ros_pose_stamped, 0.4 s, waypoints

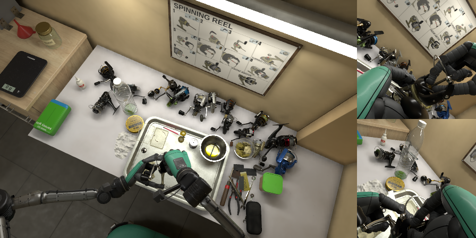R 522 10 213, -5 26 -96, 80 59 11, 0, tips 14 39 123, 16 56 124, 7 44 67, -10 41 59, -21 40 54. L 497 16 172, 20 -98 -5, -98 -20 0, 81, tips 15 2 125, 22 -94 125, 5 -95 125, -10 -43 55, -22 -42 51. Base. Camera 399 -78 1039, 34 12 -93, 35 -94 0
right_pose: {position: {x: 0.5215, y: 0.0100, z: 0.2131}, orientation: {x: -0.441, y: -0.888, z: -0.105, w: 0.083}}
right_gripper: {position: 0.0000}
right_thumb: {thumb_x: 0.0137, thumb_y: 0.0387, thumb_z: 0.1232}
right_index: {index_x: 0.0163, index_y: 0.0558, index_z: 0.1241}
right_middle: {middle_x: 0.0067, middle_y: 0.0437, middle_z: 0.0666}
right_ring: {ring_x: -0.0096, ring_y: 0.0410, ring_z: 0.0592}
right_little: {little_x: -0.0214, little_y: 0.0402, little_z: 0.0537}
left_pose: {position: {x: 0.4968, y: 0.0158, z: 0.1718}, orientation: {x: 0.561, y: -0.459, z: 0.535, w: 0.433}}
left_gripper: {position: 0.0813}
left_thumb: {thumb_x: 0.0149, thumb_y: 0.0019, thumb_z: 0.1245}
left_index: {index_x: 0.0224, index_y: -0.0938, index_z: 0.1255}
left_middle: {middle_x: 0.0048, middle_y: -0.0949, middle_z: 0.1249}
left_ring: {ring_x: -0.0099, ring_y: -0.0429, ring_z: 0.0555}
left_little: {little_x: -0.0218, little_y: -0.0419, little_z: 0.0506}
base: {forward: 0.0000, left: 0.0000, turn_left: 0.000}

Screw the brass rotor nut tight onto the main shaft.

right_pose: {position: {x: 0.5220, y: 0.0109, z: 0.2110}, orientation: {x: -0.669, y: -0.732, z: -0.080, w: 0.106}}
right_thumb: {thumb_x: 0.0158, thumb_y: 0.0430, thumb_z: 0.1220}
right_index: {index_x: 0.0164, index_y: 0.0544, index_z: 0.1235}
right_middle: {middle_x: 0.0067, middle_y: 0.0447, middle_z: 0.0653}
right_ring: {ring_x: -0.0097, ring_y: 0.0413, ring_z: 0.0586}
right_little: {little_x: -0.0210, little_y: 0.0399, little_z: 0.0540}
left_pose: {position: {x: 0.4967, y: 0.0151, z: 0.1738}, orientation: {x: 0.560, y: -0.461, z: 0.537, w: 0.431}}
left_gripper: {position: 0.0667}
left_thumb: {thumb_x: 0.0170, thumb_y: -0.0410, thumb_z: 0.1205}
left_index: {index_x: 0.0226, index_y: -0.0682, index_z: 0.1249}
left_middle: {middle_x: 0.0049, middle_y: -0.0774, middle_z: 0.1232}
left_ring: {ring_x: -0.0100, ring_y: -0.0428, ring_z: 0.0556}
left_little: {little_x: -0.0215, little_y: -0.0419, little_z: 0.0506}
base: {forward: 0.0001, left: 0.0000, turn_left: 0.000}
